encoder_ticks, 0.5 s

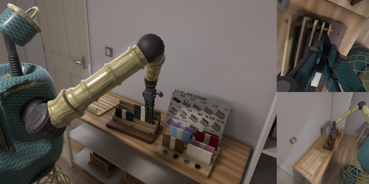R joints 131 24 31 104 -54 -50 -62, 741 -160 997, 0 0 -100, -95 -32 0, 12. Torso joints 683. Base. Camera -136 -992 1744, 61 65 -45, 74 -67 3
3535,2318,2398,3232,1434,1482,1345,12,683,0,0,2048

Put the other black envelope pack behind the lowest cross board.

3499,2310,2386,3230,1407,1519,1361,0,682,0,0,2048
